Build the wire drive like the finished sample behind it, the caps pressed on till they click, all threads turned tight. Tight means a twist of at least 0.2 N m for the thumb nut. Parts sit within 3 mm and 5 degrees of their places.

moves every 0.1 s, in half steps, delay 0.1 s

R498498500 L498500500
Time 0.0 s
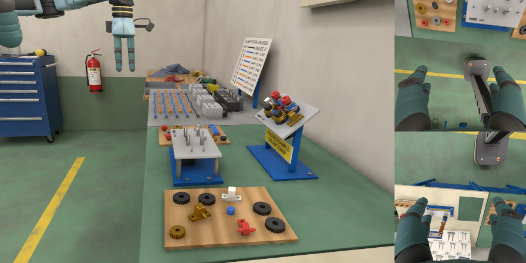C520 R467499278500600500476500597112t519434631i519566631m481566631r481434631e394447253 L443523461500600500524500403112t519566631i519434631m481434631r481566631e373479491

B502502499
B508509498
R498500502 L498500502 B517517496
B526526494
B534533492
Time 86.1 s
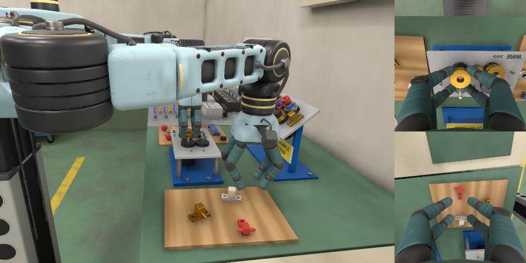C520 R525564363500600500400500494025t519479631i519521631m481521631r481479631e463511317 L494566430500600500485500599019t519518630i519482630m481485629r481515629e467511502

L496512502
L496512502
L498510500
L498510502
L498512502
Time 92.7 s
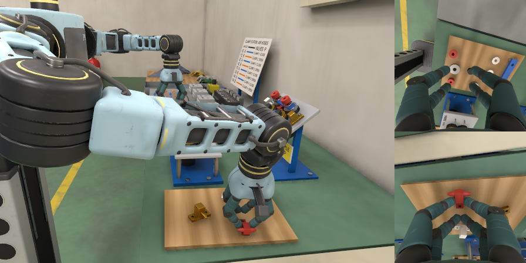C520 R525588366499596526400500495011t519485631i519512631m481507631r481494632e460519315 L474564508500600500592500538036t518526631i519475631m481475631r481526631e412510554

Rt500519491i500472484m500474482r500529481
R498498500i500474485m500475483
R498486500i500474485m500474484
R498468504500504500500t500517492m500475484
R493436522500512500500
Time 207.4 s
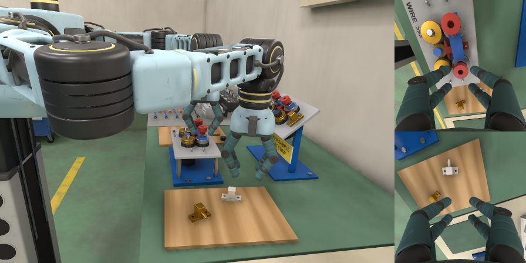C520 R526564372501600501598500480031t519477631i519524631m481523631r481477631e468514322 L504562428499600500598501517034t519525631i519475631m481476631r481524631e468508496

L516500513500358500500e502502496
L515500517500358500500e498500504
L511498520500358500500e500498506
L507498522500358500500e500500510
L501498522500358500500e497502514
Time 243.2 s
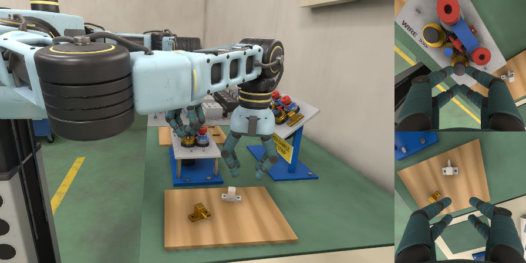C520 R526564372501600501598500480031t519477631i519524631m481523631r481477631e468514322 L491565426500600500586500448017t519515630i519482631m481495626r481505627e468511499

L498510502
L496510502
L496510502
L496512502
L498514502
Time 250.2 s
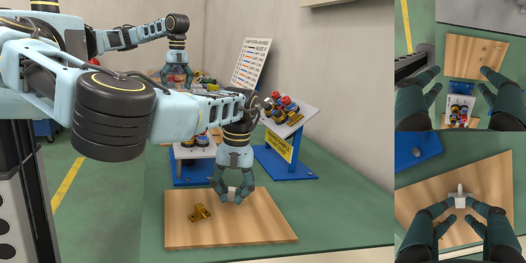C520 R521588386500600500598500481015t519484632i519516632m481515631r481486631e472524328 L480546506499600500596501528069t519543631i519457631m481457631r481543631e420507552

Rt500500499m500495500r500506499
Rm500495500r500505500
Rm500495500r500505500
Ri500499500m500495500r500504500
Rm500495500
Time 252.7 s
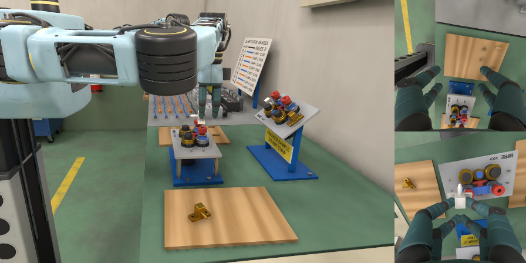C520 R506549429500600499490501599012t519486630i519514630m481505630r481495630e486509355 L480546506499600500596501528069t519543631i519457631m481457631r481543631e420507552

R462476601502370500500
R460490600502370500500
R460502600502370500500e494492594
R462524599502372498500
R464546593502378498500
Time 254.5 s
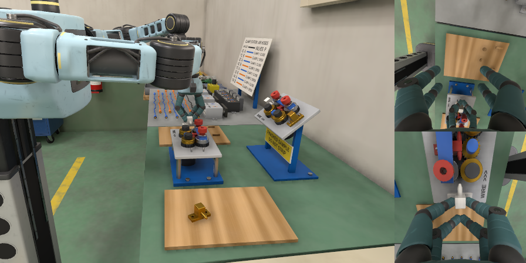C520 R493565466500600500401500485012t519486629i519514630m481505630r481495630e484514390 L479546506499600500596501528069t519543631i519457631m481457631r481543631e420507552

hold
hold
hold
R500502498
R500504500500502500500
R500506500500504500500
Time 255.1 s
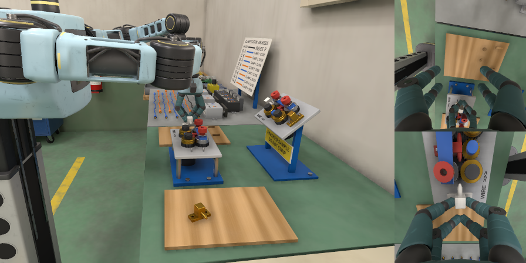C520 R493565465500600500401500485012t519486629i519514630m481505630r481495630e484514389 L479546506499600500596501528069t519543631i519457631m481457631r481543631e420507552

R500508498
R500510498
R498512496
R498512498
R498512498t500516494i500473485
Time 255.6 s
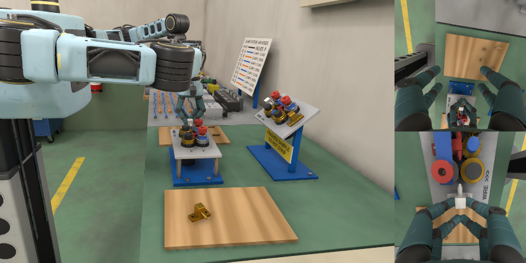C520 R494568466500600500401500486012t519486629i519514630m481505630r481495630e484516390 L479546506499600500596501528069t519543631i519457631m481457631r481543631e420507552

R498510498
R498510498
R498508496
hold
hold
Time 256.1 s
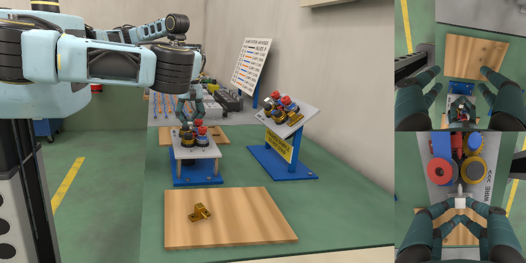C520 R494570466500600500401500486012t518486630i519514630m481505630r481495630e484517390 L479546506499600500596501528069t519543631i519457631m481457631r481543631e420507552

R498502498
hold
hold
R498498498
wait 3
Rt500510496i500483492m500485491r500516491
R498500496t500502500i500497499m500497499r500503499
Rt500498500i500502500m500502500r500498500
Rt500496500i500504500m500504500r500495500
Rt500492500i500508500m500512500r500488500
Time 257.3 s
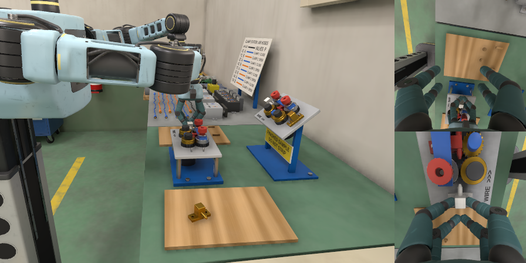C520 R494570466500600499401500486017t518484630i519517630m481508630r481493631e484517390 L479546506499600500596501528069t519543631i519457631m481457631r481543631e420507552

Rt500490500i500510500m500515500r500484500
Rt500494500i500508500
R498498498t500499500i500502500
R498494498
R498482498
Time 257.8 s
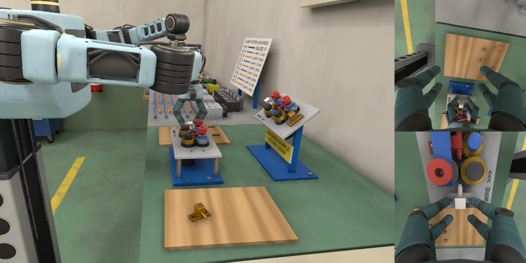C520 R494570466500600500401500486032t518476631i519525631m481523631r481477631e484517390 L479546506499600500596501528069t519543631i519457631m481457631r481543631e420507552

R498462492
R499432482500498500500i500499501m500500501
R502414462500494500500
R503410432500490500500
R506426398500486500500
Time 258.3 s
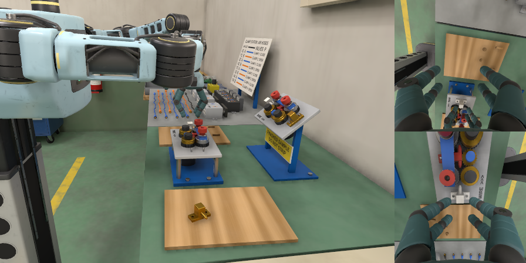C520 R494558462500600500401500484030t518477631i519523631m481523631r481477631e485513387 L479546506499600499596501528069t519543631i519457631m481457631r481543631e420507552

R507454366500484500500e515486378
R510486348500480502500
R510514338498480502500
R510534338498480502500
R508548342498480502500
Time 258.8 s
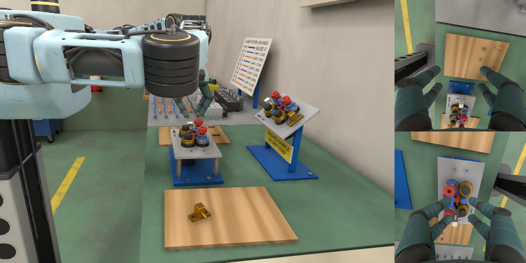C520 R497553429501600501405501470030t518477631i519523631m481523631r481477631e485512354 L480546506499600499596501528069t519543631i519457631m481457631r481543631e420507552

R506560346498480502500
R506568348498480502500e433520371
R508574350498480502500
R508580354498480502500
R507582364498482500500
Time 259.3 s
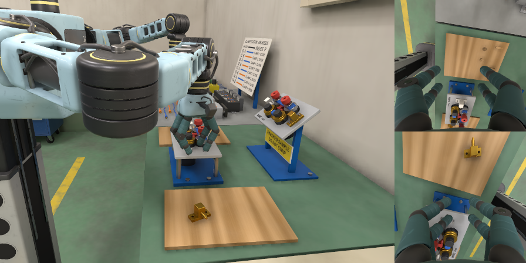C520 R499566399500600501410501457030t518477631i519523631m481523631r481477631e474517329 L479546506499600499596501528069t519543631i519457631m481457631r481543631e420507552

R505582382498484500500
R504572408498488500500
R502556440
R499538466
R499520486498498498500
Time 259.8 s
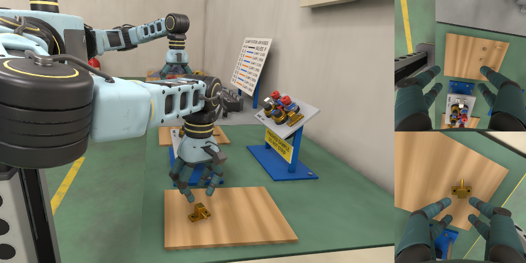C520 R500583377499600501414500449030t518477631i519523631m481523631r481477631e458519314 L479546506499600500596501528069t519543631i519457631m481457631r481543631e420507552

R498506496
hold
hold
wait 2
R498500502
hold
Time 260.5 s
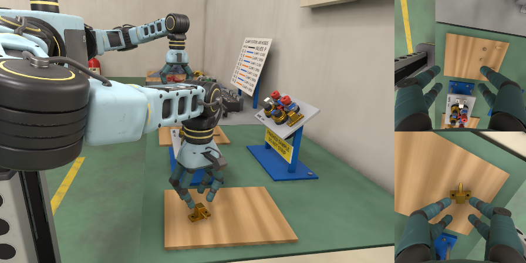C520 R500584377500600500415500448030t518477631i519523631m481523631r481477631e457519313 L480546506499600500596501528069t519543631i519457631m481457631r481543631e420507552

hold
R498498502
hold
hold
R496508500500504500500
R496518500500506500500
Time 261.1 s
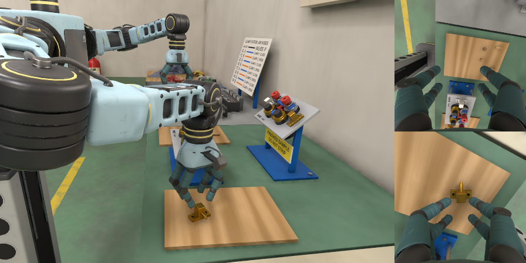C520 R500584377500600500415500448030t518477631i519523631m481523631r481477631e458519314 L480546506499600500596501528069t519543631i519457631m481457631r481543631e420507552

R496524500
R498524500t500504501i500494500m500494500r500504501
R498516500
Rt500504500i500494499m500494499r500504500
Rt500506500i500494500m500494500r500506500
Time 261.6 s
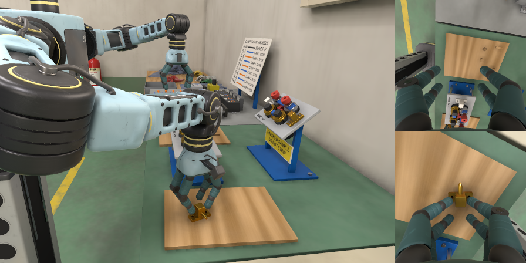C520 R500588377500600500413500450022t518480631i519519631m481518631r481480631e458521314 L480546506499600500596501528069t519543631i519457631m481457631r481543631e420507552

Rt500506500i500494500m500494500r500506500
Rt500505500m500495500
Rt500500499i500501500m500494500r500506500
Rt500500499i500501499m500494500r500506500
Rm500495500r500506500
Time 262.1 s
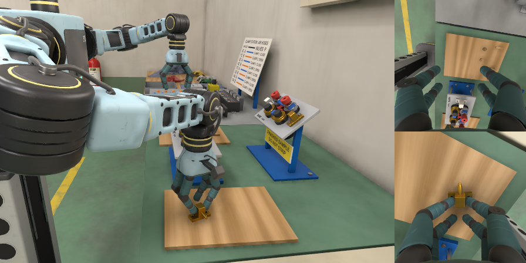C520 R500588377500600500413500450016t518484631i519516632m481511631r481487631e458521314 L480546506499600500596501528069t519543631i519457631m481457631r481543631e420507552

Rm500494500r500506500
Rr500506500
Rt500504499i500493498m500494497r500506497
Rt500511496i500482493m500484491r500516491
Rt500517492i500473487m500475484r500524484
Rt500518491i500473485m500475483r500525483
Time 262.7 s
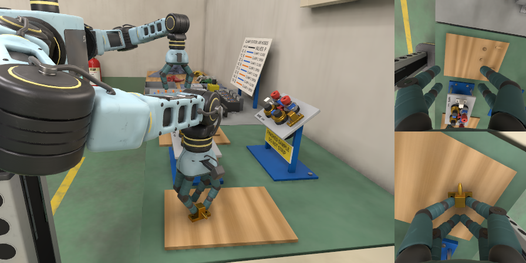C520 R500588377500600500413500450013t518485631i519514631m481505631r481494631e458521314 L480546506499600500596501528069t519543631i519457631m481457631r481543631e420507552

R498488500500504500500t500518492i500473485m500474483r500525484
R498476504500514500500
R499462514500540500500
R499456526500568500500
R500452538500598500500e527492519
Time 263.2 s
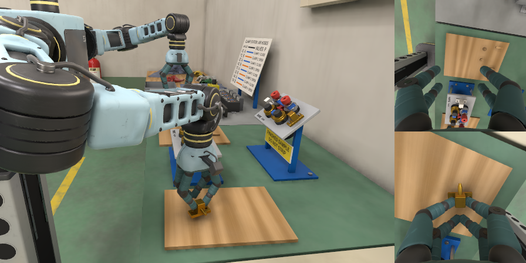C520 R500584378500600500407500463012t518486630i519514631m481504630r481494630e459520315 L480546506499600500596501528069t519543631i519457631m481457631r481543631e420507552

R500452544500616500500
R500454546500626500500
R500458548500630502500
R500462548500632502500
R500464548500632502500
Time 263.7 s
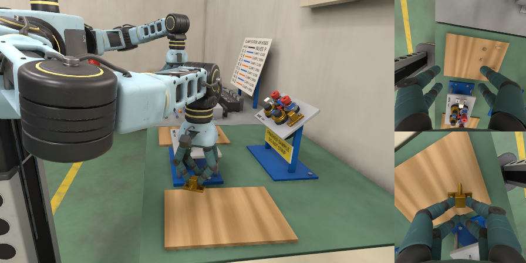C520 R500575387500600500409500541012t518486630i519514631m481504630r481494630e464519319 L480546506499600500596501528069t519543631i519457631m481457631r481543631e420507552

R500466548500632500500e535498537
R500468548500632500500e534496539
R500470548500632500500e532498539
R500472548500632500500e530502539
R500474548500632500500e530502543
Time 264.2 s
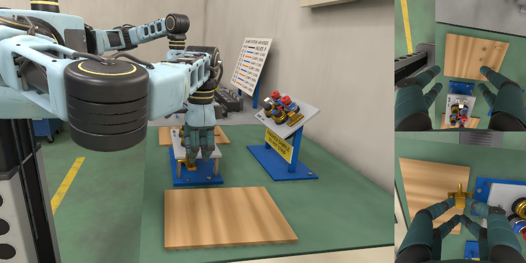C520 R501568398500600500486500599012t518486630i519514631m481504630r481494630e472520327 L480546506499600500596501528069t519543631i519457631m481457631r481543631e420507552

R500478548500632500500e528498541
R500480548500632500500
R500484546500630500500
R498490542502618500500
R499498536502602498500
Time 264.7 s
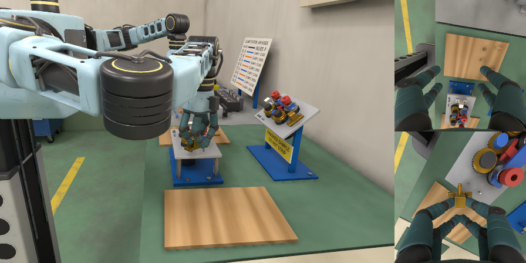C520 R501563409499600499576501565012t518486630i519514631m481504630r481494630e478520337 L480546506499600500596501528069t519543631i519457631m481457631r481543631e420507552

R499506526500574498500
R497512516500548500500
R498510508500524500500
R498504502502510500500
hold
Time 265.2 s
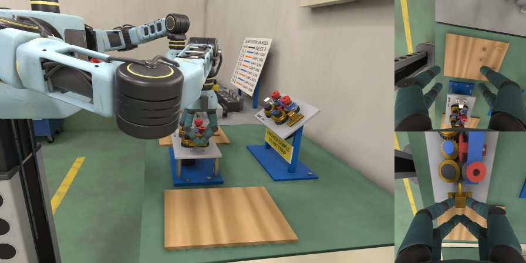C520 R501565415500600500599500515012t518486630i519514631m481504630r481494630e481522342 L480546506499600500596501528069t519543631i519457631m481457631r481543631e420507552

hold
hold
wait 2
R498500496
hold
hold
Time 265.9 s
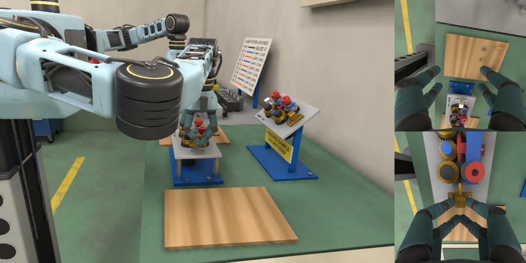C520 R501565415500600500599500515012t518486630i519514631m481504630r481494630e480522342 L480546506499600500596501528069t519543631i519457631m481457631r481543631e420507552

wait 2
R498500498500502500500
R498504498
R498508496
R498510498
R498510498
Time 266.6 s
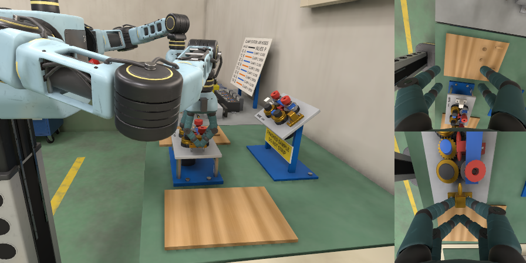C520 R501566414499600500599501514012t518486630i519514631m481504630r481494630e480523341 L480546506499600500596501528069t519543631i519457631m481457631r481543631e420507552

R498510498t500517493i500472484
R498510498
R496510498
R496512498
R498510498
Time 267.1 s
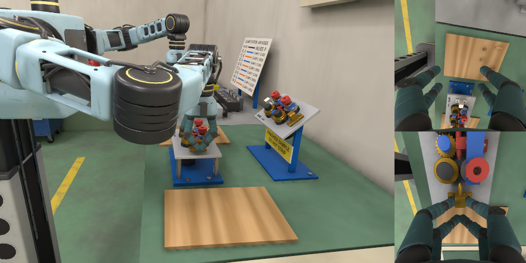C520 R501569414500600500599500514012t518486630i519514631m481504630r481494630e480524341 L480546506499600500596501528069t519543631i519457631m481457631r481543631e420507552

R498508498
hold
hold
hold
R498498498500500500500
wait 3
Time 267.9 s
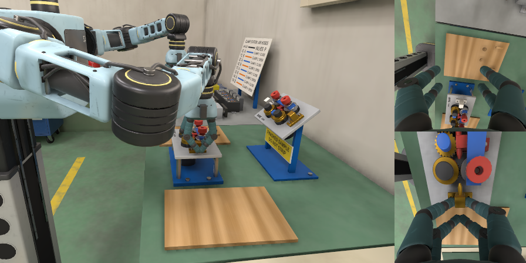C520 R501570414500600501599500514012t518486630i519514630m481504630r481494630e480524341 L480546506499600500596501528069t519543631i519457631m481457631r481543631e420507552

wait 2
Rm500475483r500524484
Rm500476483r500523484
Rt500512495i500480491m500483489r500516490
Rt500504499i500494498m500497498r500503498
Rt500499500i500501500m500505500r500496500
Rt500497500i500503500m500507501r500494501
Rt500495500i500505500m500509501r500491501
Rt500489500i500510500m500517501r500484501
Rt500492500i500508500
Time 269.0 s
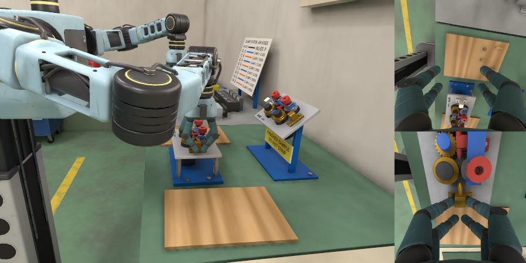C520 R501569414500600500599500514018t518482631i519517631m481510631r481488631e480524341 L479546506499600500596501528069t519543631i519457631m481457631r481543631e420507552

Rt500498500i500503500r500491500
Rm500504500
R498494498r500499500
R498486492t500492500i500508500m500508500r500492500
R497472476t500480500i500520500m500520500r500481500
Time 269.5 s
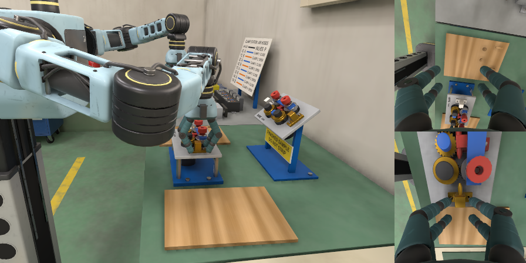C520 R501569414500600500599500514030t518477631i519523631m481524631r481475631e480524341 L480546506499600500596501528069t519543631i519457631m481457631r481543631e420507552

R498460456
R495448432t500488500m500512500
R496440412
R494436396498500500500r500498500
R496436390
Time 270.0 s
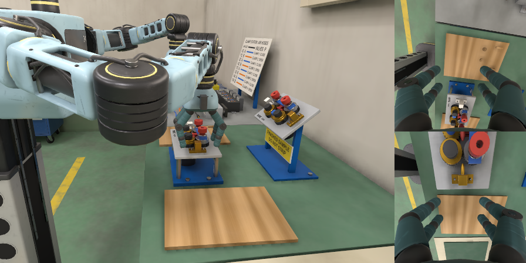C520 R501559402500600501599500514069t518457631i519542631m481542631r481457631e473519329 L480546506499600500596501528069t519543631i519457631m481457631r481543631e420507552

R495440386
R494446392
R496456404
R495468420
R496482442
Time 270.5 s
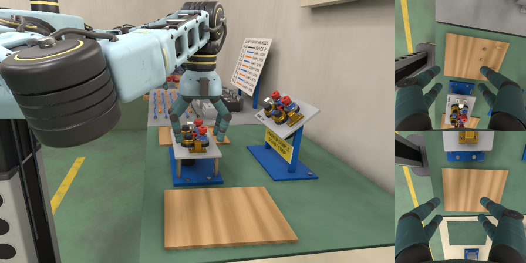C520 R500548380501600501599499514069t518457631i519543631m481542631r481457631e463514317 L479546506499600500596501528069t519543631i519457631m481457631r481543631e420507552

R497494464
R499500484
R498500494
hold
hold
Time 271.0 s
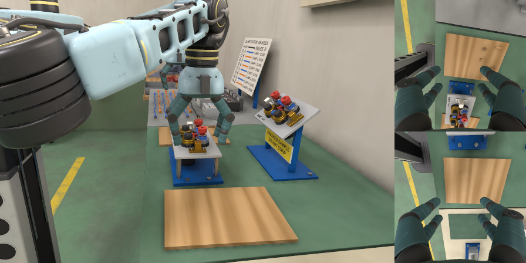C520 R500546372500600500599500514069t518457631i519543631m481542631r481457631e457513312 L480546506499600500596501528069t519543631i519457631m481457631r481543631e420507552

hold
hold
hold
hold
hold
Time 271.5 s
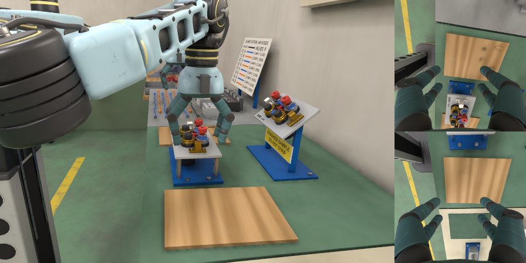C520 R500546372500600500599500514069t518457631i519543631m481542631r481457631e457513313 L480546506499600500596501528069t519543631i519457631m481457631r481543631e420507552

hold
hold
hold
hold
hold
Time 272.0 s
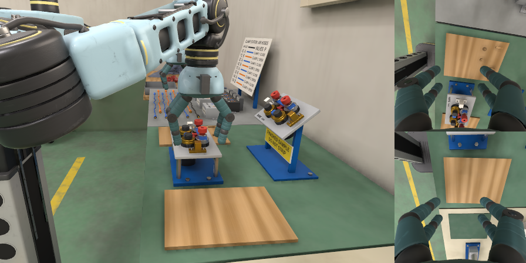C520 R500546372500600500599500514069t518457631i519543631m481542631r481457631e457513313 L480546506499600500596501528069t519543631i519457631m481457631r481543631e420507552

done
